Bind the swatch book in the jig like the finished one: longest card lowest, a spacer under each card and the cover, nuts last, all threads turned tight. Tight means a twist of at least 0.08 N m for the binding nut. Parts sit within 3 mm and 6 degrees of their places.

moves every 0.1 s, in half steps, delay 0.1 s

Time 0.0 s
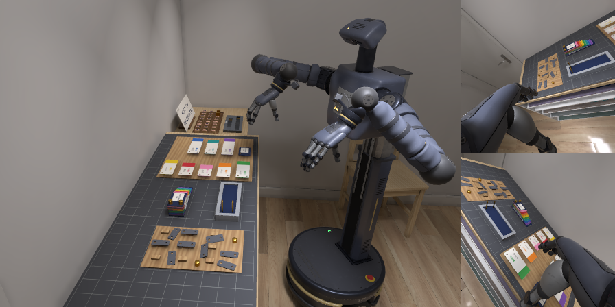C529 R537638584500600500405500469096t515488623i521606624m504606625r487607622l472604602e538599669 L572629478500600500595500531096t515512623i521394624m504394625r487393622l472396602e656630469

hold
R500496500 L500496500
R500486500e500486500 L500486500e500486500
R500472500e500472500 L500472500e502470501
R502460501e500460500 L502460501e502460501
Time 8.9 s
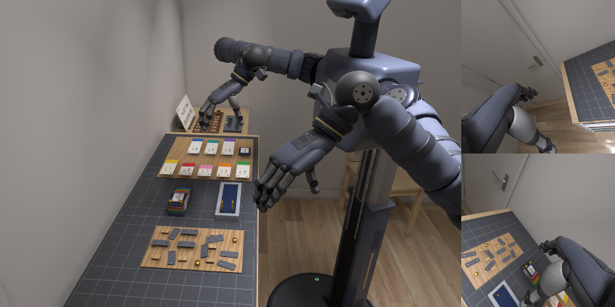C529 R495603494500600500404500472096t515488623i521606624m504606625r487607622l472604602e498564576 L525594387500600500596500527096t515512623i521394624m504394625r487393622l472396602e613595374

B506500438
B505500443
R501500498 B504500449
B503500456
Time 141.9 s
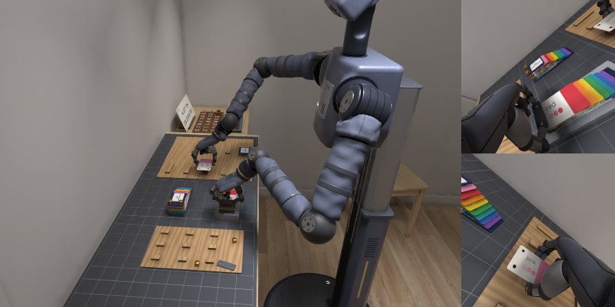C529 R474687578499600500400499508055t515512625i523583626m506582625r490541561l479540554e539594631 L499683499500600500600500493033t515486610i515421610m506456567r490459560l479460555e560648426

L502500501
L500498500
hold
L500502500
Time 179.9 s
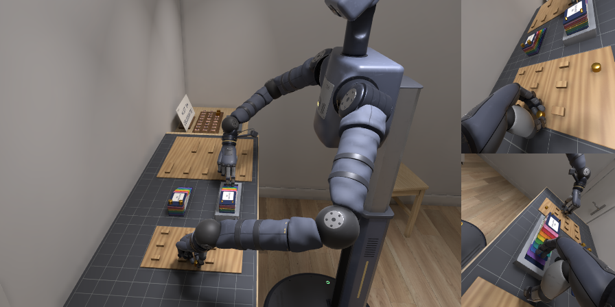C529 R503688548499600498493498400068t515505624i524588625m506588625r490541566l478539559e551618630 L477695439500600500556500417008t515464623i524441625m506440625r491460563l479461557e560624396

Ll501499498
L500498500r500500497l500500498
Rm500504501 L500492500
L498484499r499499497l500500498
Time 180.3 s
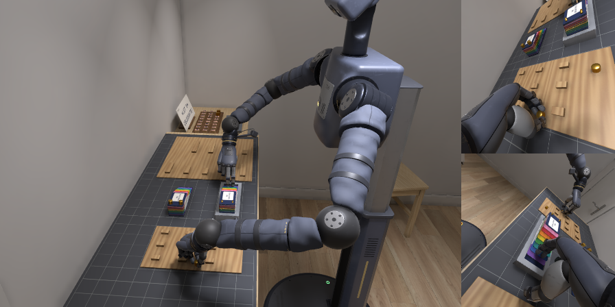C529 R503688548499600498493498400068t515505624i524588625m506588625r490541566l478539559e551618630 L477694439500600500556500417008t515464623i524441625m506440625r491460560l479460554e560624396

L498478499
L498470499
L498466499r500499499l500499499
L497474501
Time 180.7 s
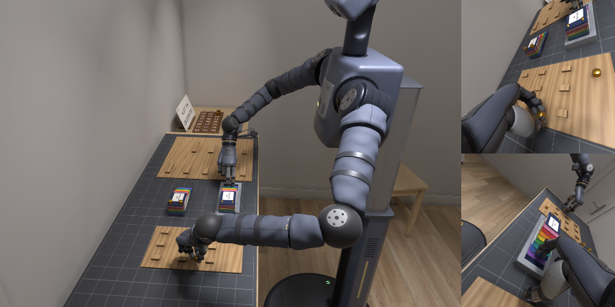C529 R503688548499600498493498400068t515505624i524588625m506588625r490541566l478539559e551618630 L477689439500600500556500417008t515463623i524441625m506440625r490459557l479460552e561621394

hold
Lr500499499l500499499
L498500499
hold
L499496504500506500500
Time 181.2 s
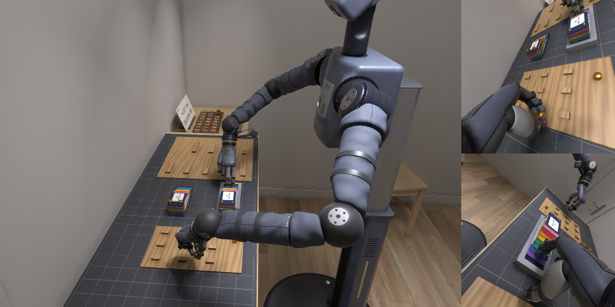C529 R503688548499600498493498400068t515505624i524588625m506588625r490541566l478539559e551618630 L477686439500600500556500417008t515463623i524441625m506440625r490458556l478458551e561620393

L503488511500514500500
L506476521500520500500
Rm500503502 L507462530500526500500
L511452544500530500500
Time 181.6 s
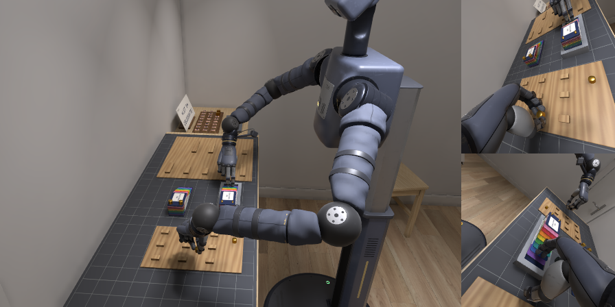C529 R503688548499600498493498400068t515505624i524588625m506588625r490541566l478539559e551618630 L478682443500600500546500411008t515463623i524441625m506440625r490458556l478458551e559619393

L516446560499530497500
L521458575499530497500
L524478586500530500500
L525494590502530501500
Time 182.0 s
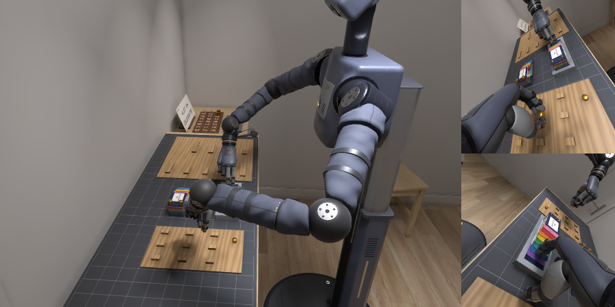C529 R503688548499600498493498400068t515505624i524588625m506588625r490541566l478539559e551618630 L482672457500600500524500403008t515463623i524441625m506440625r490458556l478458551e554618395

L525500590501530498500
L525502590501530498500
L526502593500528500500
Rm499504501 L525502590500528500500
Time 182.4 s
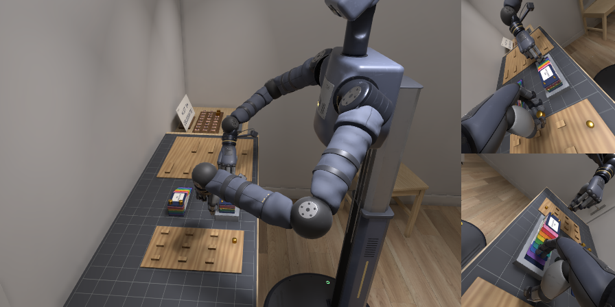C529 R503688547499600498493498400068t515505624i524588625m506588626r490541566l478539559e551618630 L488672477500600500501500400008t515463623i524441625m506440625r490458556l478458551e547623402

L525502584500530500500
L521502570500526500500
L514502558502522501500
Rm500504501 L510502539503514499500
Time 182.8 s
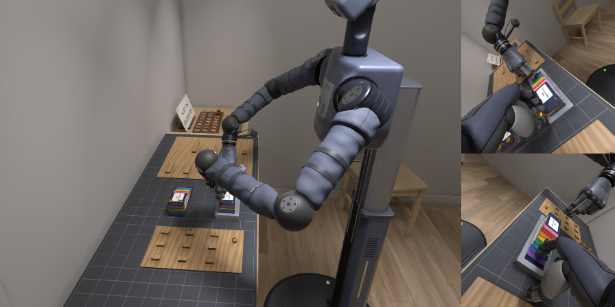C529 R503688548499600498493498400068t515505624i524588625m506588625r490541566l478539559e551618630 L493672494500600499480499402008t515463623i524441625m506440625r490458556l478458551e540627413

L505502523
L501500511
hold
hold
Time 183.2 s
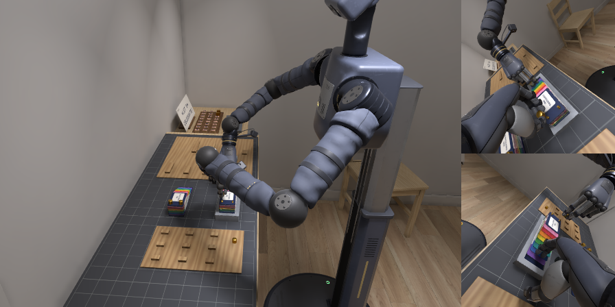C529 R503688548499600498493498400068t515505624i524588625m506588625r490541566l478539559e551618630 L495672499500600500476500403008t515463623i524441625m506440625r490458556l478458551e537628417

L499508497
L499516497
L499518497
Rm500503501 L500516500
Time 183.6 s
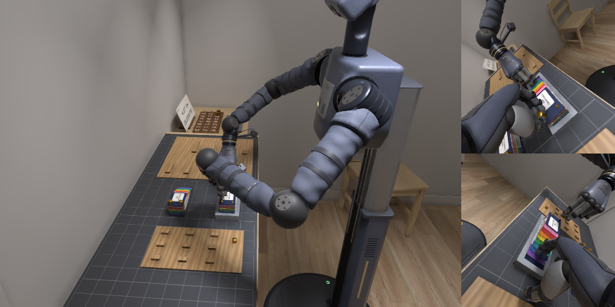C529 R503688548499600498493498400068t515505624i524588625m506588625r490541566l478539559e551618630 L495674499500600500476500403008t515463623i524441625m506440625r490458556l478458551e538628417

L500512500i499505499m500505498r499499500
L498510499
L498508499
L498506499
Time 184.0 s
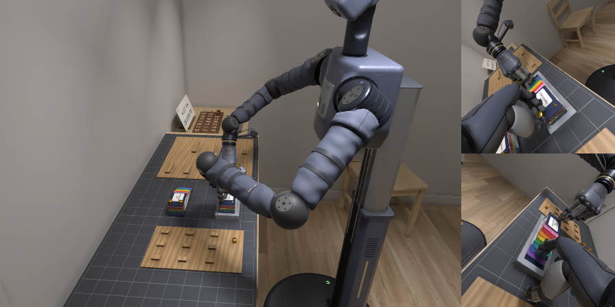C529 R503688548499600498493498400068t515505624i524588625m506588625r490541566l478539559e551618630 L495677499500600501476501403008t515464623i524441625m506440625r490457556l478458551e538629418

L498506499
L497506501
hold
hold
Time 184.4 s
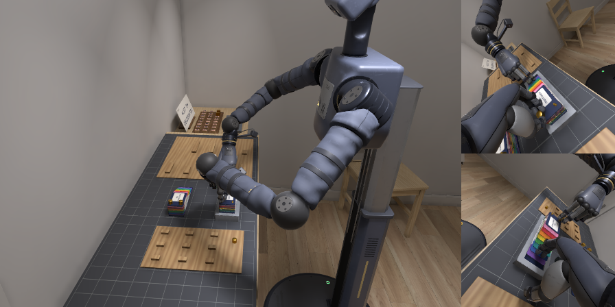C529 R503688548499600498492498400068t515505624i524588625m506588625r490541566l478539559e551618630 L495678499500600500476501403008t516464623i524442625m506440625r489457556l478458551e538630418

Rm499503502
hold
L499500497500504500500
L498502499500528500500
L498502499498554499500
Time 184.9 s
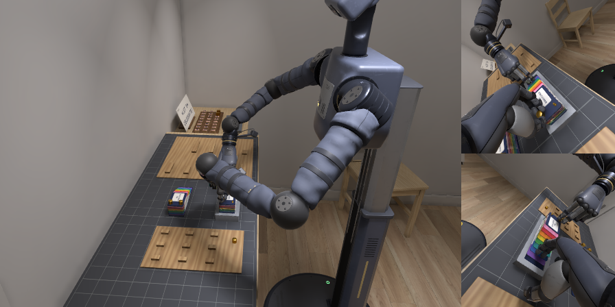C529 R503688548499600498493498400068t515505624i524588625m506588625r490541566l478539559e551618630 L495678499500600501472500404008t516463623i524442625m506440625r489457556l478458551e538630418

L498502499498576499500
Rm500503501 L498500499500592500500t500496499i499503498m500504498
L498500499500598500500
L498500499498598499500i499502499
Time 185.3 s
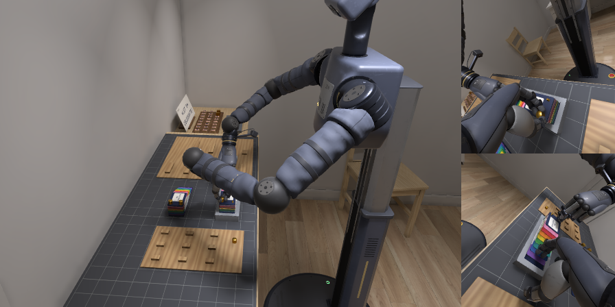C529 R503688548499600498493498400068t515505624i524588625m506588625r490541566l478539559e551618630 L494678499500600500422500437008t516464623i524442625m506440625r489457556l478458551e528626428

Rm500503501 L497500501498598499500m500503499
L497500501500600500500e449442563
L497500501500600500500e446418554
L498500499500598500500e454422554
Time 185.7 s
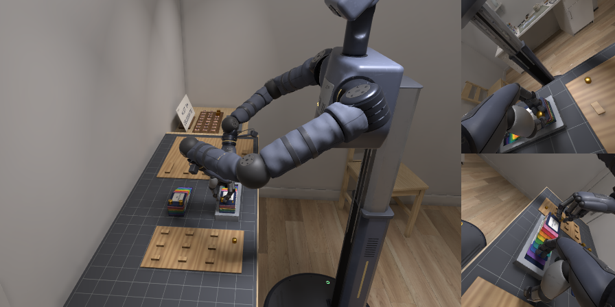C529 R503688548499600498493498400068t515505624i524588625m506588625r490541566l478539559e551618630 L494678499499600500400499508009t516464624i523441625m506441625r489457556l478458551e517617444

L498500499499598497500t499493498i500503499e473442548
L498500499499598497500t499492498i499504499m500504498
L498500499500598500500t499493498
L498500499500598500500t499494498i500502499m500503498
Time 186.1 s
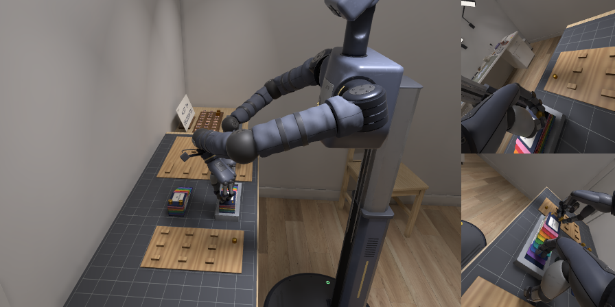C529 R503688548499600498493498400068t515505624i524588625m506589625r490541566l478539559e551618630 L494678500500600500432500573008t516464624i523442625m506440625r489457556l478458551e510604454

L500500500500598500500m500503499
L499500502500596500500t500492498i500502499
L497500501498596499500t500491497
L498500499498598499500i499503499m500505498
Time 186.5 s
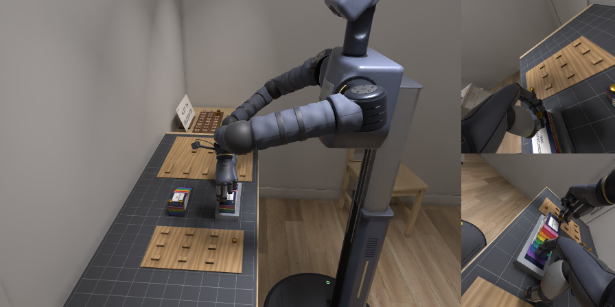C529 R503688548499600498493498400068t515505624i524588625m506589625r490541566l478539559e551618630 L494678500500600500500500600008t515464624i524442624m506440625r489457556l478458551e508598456

Rm500502502 L500500500500598500500e495468471
L498500499501598498500t500491497
L498500499501598498500e501480446
L498500499500598500500
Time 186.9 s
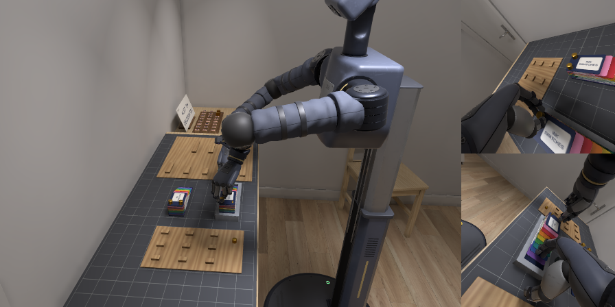C529 R503688548499600498493498400068t515505624i524588625m506588626r490541566l478539559e551618630 L495678500501600499569500572008t515464624i523442624m506441625r489457556l478458551e507591451

L498500499502596501500
L498500499502594501500
Rm500503501 L498500499500584500500
L498500499500566500500e516490440
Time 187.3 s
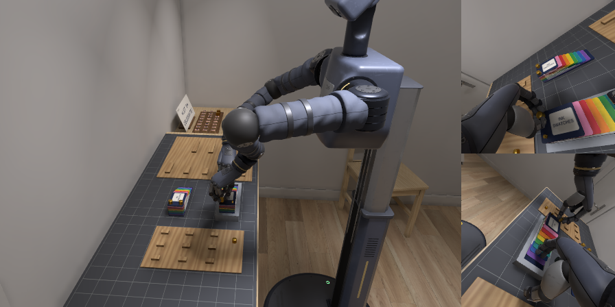C529 R503688547499600498492498400068t515505624i524588625m506588626r490541566l478539559e551618630 L495678500500600499600500508008t515464624i523442624m506441625r489457556l478458551e508584439

L497500501501536498500
L497500501503512499500
hold
L497500501t499494498i500501500m500503499
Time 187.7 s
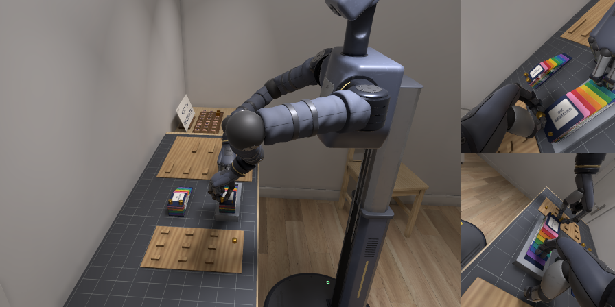C529 R503688547499600498492498400068t515505624i524588625m506588625r490541566l478539559e551618630 L495678500500600500599500484008t516464624i523442624m506441625r489457556l478458551e510582432

Lt500495499m500502499
Lt500498500m500501500
Lt500501500i500499500m500499500
Lt500502500i500498500m500498500
Lt500503500i500496500m500497500
Li500497500m500497500
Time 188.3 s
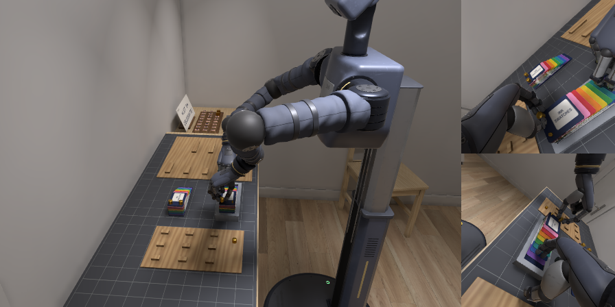C529 R503688547499600498492498400068t515505624i524588625m506588625r490541566l478539559e551618630 L495678500500600500599500485012t515467624i524441625m506439625r489457556l478458551e510582431

hold
Lt500502500i500498500r500502504l500501501
L498502499500496500500m500499500r500501504l501502505
L498502499500472500500t500502500i500498500r500502507l500502504
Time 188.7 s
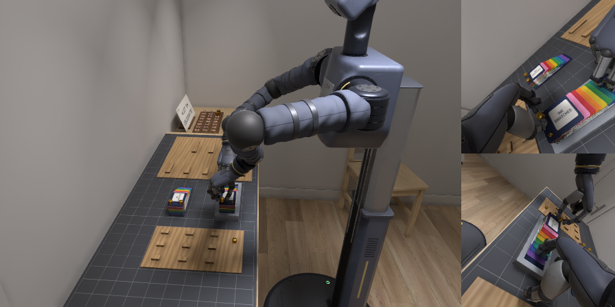C529 R503688548499600498492498400068t515505624i524588625m506588625r490541566l478539559e551618630 L495678500500600500599500485017t515469624i524438625m506436625r489458557l478458551e510582431

L497500501500446500500l501502505
Rm499504500 L497500503500424500500r500501505l501501504
L497500501500408500500r500500502l501500504
L497498501500402500500r500500502l500500502
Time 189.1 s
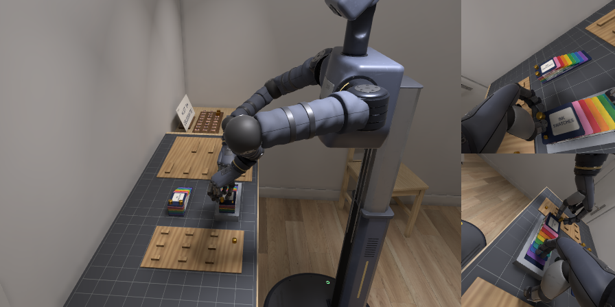C529 R503688548499600498492498400068t515505624i524588625m506588625r490541566l478539559e551618630 L494678500500600500598500522020t515470624i524436625m506436625r490460564l479461557e509588437

Rm500503501 L497496501498402499500l500500501
L498494499498402499500
Rm500502502 L498494499500402500500e503534541
Ri500499501 L498496499500402500500e497506541
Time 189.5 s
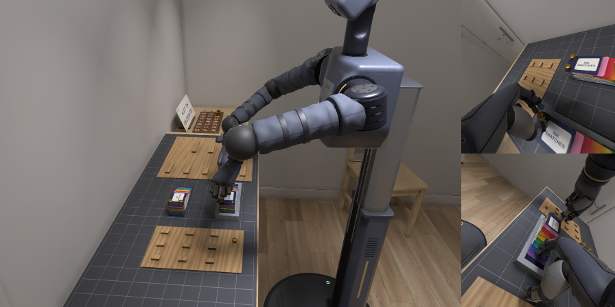C529 R503688548499600498493498400068t515505624i524588625m506589625r490541566l478539559e551618630 L494677500500600500556500583020t515471624i524436625m506436625r490460566l478461559e509599448

L496498499500404500500e492486542
L494498498500404500500e494484532
L496502499501402498500
L498500499501402498500
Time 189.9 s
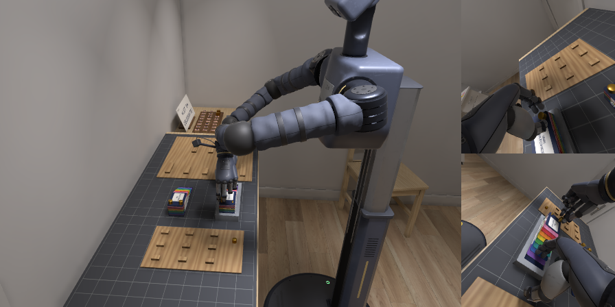C529 R503688548499600498493498400068t515505624i524588626m506588625r490541566l478539559e551618630 L494676500500600500485500599020t515471624i524436625m506436625r490460566l478461559e508598456

Ri500500499 L499502496500402500500
L497502495500402500500
L499502497500402500500
L499500497500402500500
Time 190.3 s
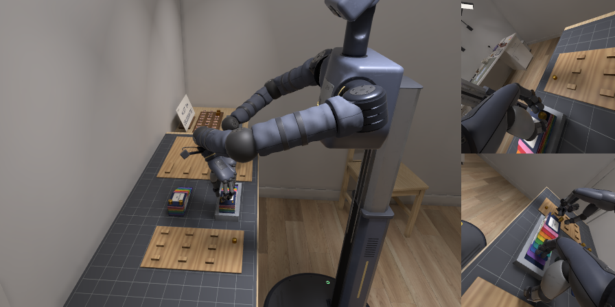C529 R503688548499600498493498400068t515505624i524588625m506588625r490541566l478539559e551618630 L494676500500600500421500562020t515471624i524436625m506436625r490460566l478461559e510604454

L499500497502402501500
L499502497502404501500
L501502498500404500500
L501504498500402500500
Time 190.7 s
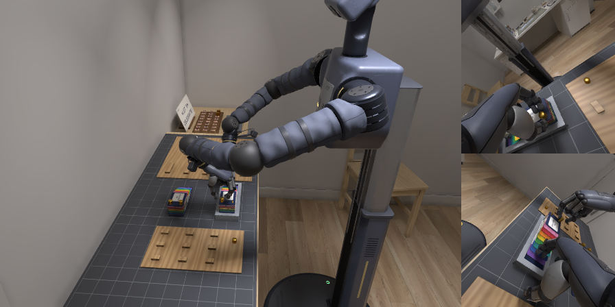C529 R503688548499600498493498400068t515505624i524588625m506588625r490541566l478539559e551618630 L494676500500600500400500492020t515471624i524436625m506436625r490460566l478461559e513608441

L501506498500402500500
L501508498502402501500
L500510500502404501500
L500506500502416501500
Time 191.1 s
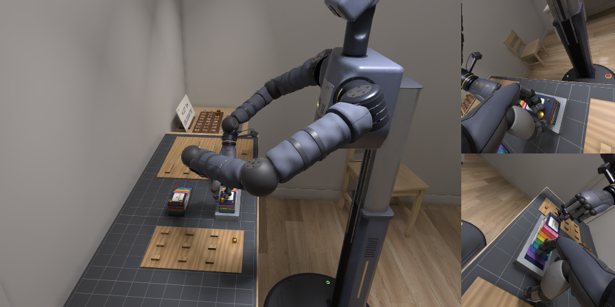C529 R503688548499600498493498400068t515505624i524588625m506588625r490541566l478539559e551618630 L494677499500600499433500426020t515471624i524436625m506436625r490460566l478461559e521611424

Rm500503501 L502502501502434501500
L501500503500464500500
hold
hold
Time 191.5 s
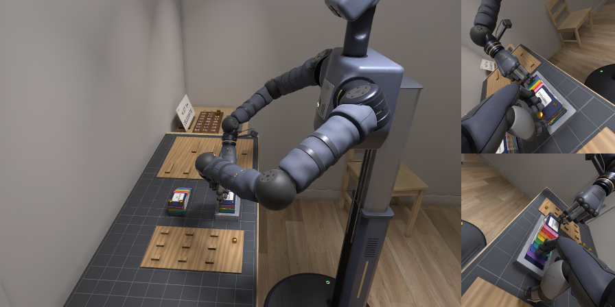C529 R503688548499600498492498400068t515505624i524588625m506588625r490541566l478539559e551618630 L495678499501600500476500403020t515471624i524436625m506436625r490460566l478461559e528611413

hold
Lt500497500i500502500m500504500
Lt500496500i500503500
Lt500496500m500504500
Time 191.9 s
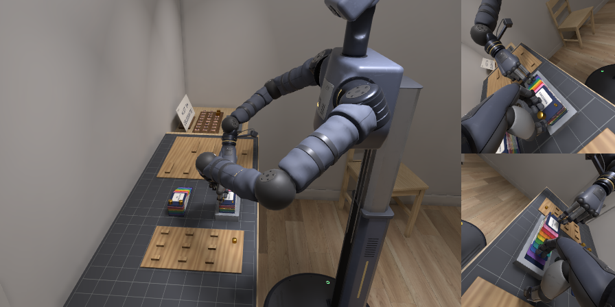C529 R503688548499600498493498400068t515505624i524588625m506588625r490541566l478539559e551618630 L495678499500600500476500403019t515470624i524436625m506437625r490460566l478461559e528611413

Lt500496500i500503500m500504500
Lt500496500i500503500m500504500
Lt500501500i500503501
Li500503501m500499500
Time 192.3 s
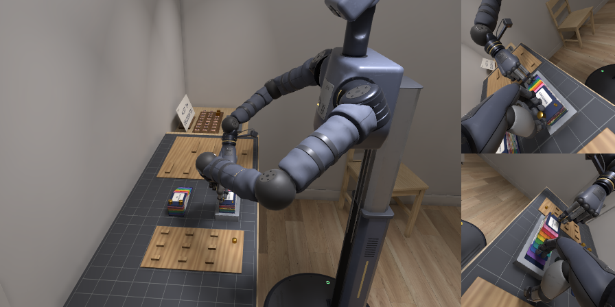C529 R503688548499600498492498400068t515505624i524588625m506588625r490541566l478539559e551618630 L495678499500600500476500403011t515467625i524440625m506441625r490460566l478461559e528611413

Lt500495499i500500499m500502499
Lt500490497i499501498m500504498r500500498l501500498
Li499501498r500500497
L500502500500504500500l501500497
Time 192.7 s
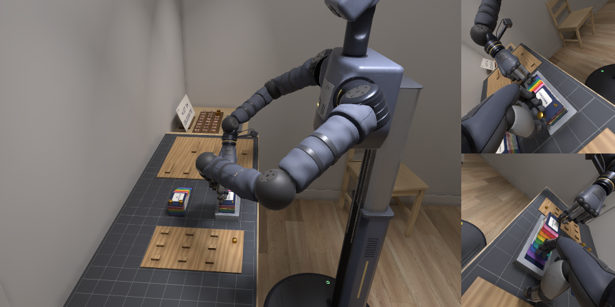C529 R503688548499600498492498400068t515505624i524588625m506588625r490541566l478539559e551618630 L495678499500600500476500403010t515466624i524441625m506442625r490460566l479461559e528611413

L500502500500526500500t500493498i500503499r500500497
L498500499500552500500m500504498r500500497l501500497
L498502499500576500500
Rm500502502 L498502499500592500500m500505498r500500497l500500498
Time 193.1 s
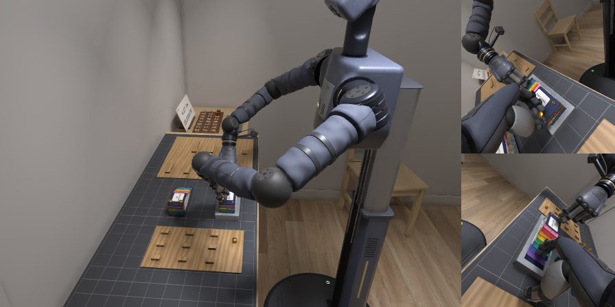C529 R503688548499600498492498400068t515505624i524588625m506588625r490541566l478539559e551618630 L494678499500600500457500410009t515465624i524441624m506442625r490460562l479461556e525611417

L498500499498598499500t500493498l500500498
L498500499498598499500r500499497l500499498
L498502499500598500500
L498502499500600500500t500492498r500499498l500499499
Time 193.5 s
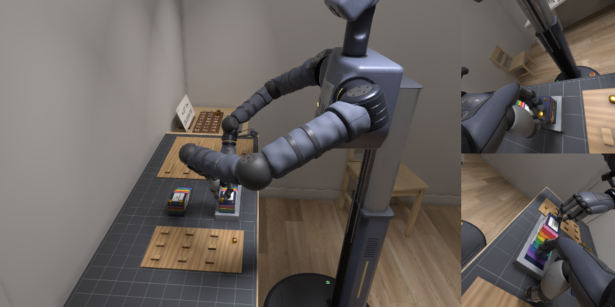C529 R503688548499600498493498400068t515505624i524588625m506588626r490541566l478539559e551618630 L494678499500600500408500461009t515465624i524441624m506442625r490460559l479461553e516610434

L496500499499600502500r500499499l500499499
L496500499497598501500r500499499
L496502499498598499500m499506498r500499499l500499499
Rm500502501 L496502499500598500500t501491497r500499499
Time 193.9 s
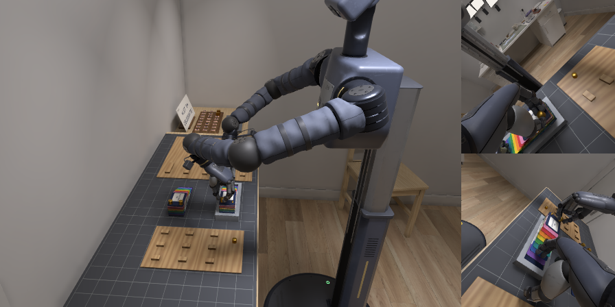C529 R503688548499600498492498400068t515505624i524588625m506588626r490541566l478539559e551618630 L494678500500600500406500535008t515465624i524441624m506442625r490459557l478459552e511607450

L498502499500598500500i499504499m500507497r500499499e487462532
L497502501500598500500t501490497r500498499
L497502501500598500500
L496500501500598500500m500506497
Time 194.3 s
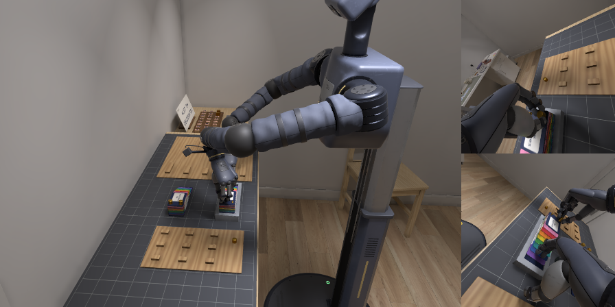C529 R503688548499600498492498400068t515505624i524588625m506588626r490541566l478539559e551618630 L494678500500600500455500590008t515464624i524441624m506442625r490457556l478458551e509600457

L496502501500598500500
L496502501500598500500
L497500501502598501500e494466473
L497500501502598501500e499480460
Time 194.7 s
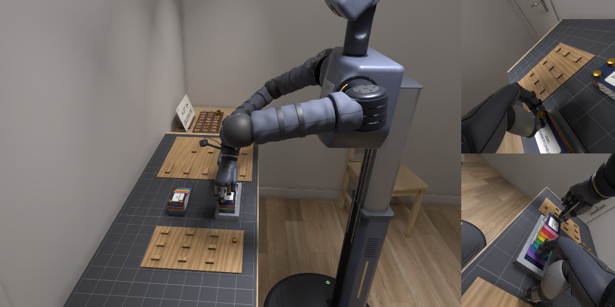C529 R503688548499600498492498400068t515505624i524588625m506588625r490541566l478539559e551618630 L495678500500600499529501596008t515464624i524442624m506443625r490457556l478458551e507593456

L497502503502598501500e505496442
Rm501502500 L497502503502598501500
L499500504503598499500i500502500
L499500504501596498500
